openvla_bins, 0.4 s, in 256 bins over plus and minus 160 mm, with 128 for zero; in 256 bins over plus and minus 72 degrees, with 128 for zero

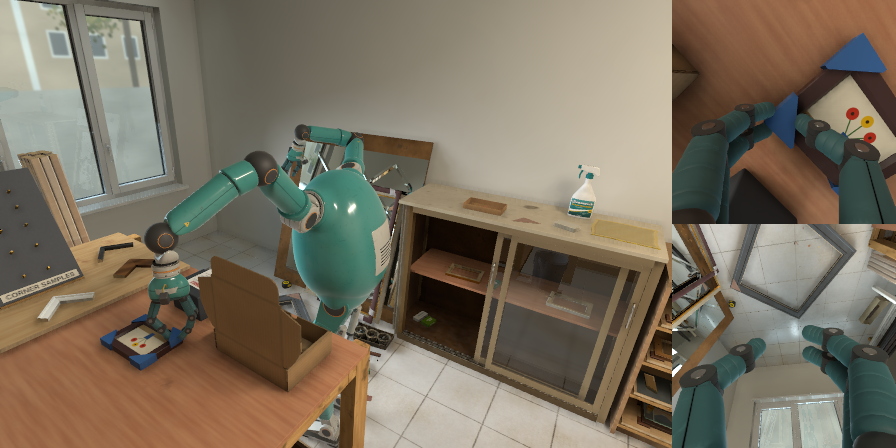R -230 -245 1937, -31 78 55, -63 27 -73, 35, tips 0 -27 146, 12 26 147, -12 26 147. L -388 260 937, 4 97 23, -97 9 -21, 19, tips 0 19 145, 12 -16 146, -12 -19 146. Base. Camera 637, 2 -93 -38

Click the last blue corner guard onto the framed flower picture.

128 128 128 128 128 128 72 128 128 128 128 128 128 128 128 128 128 128 128 128 128 128 60 128 134 129 128 121 129 128 122 129 128 128 128
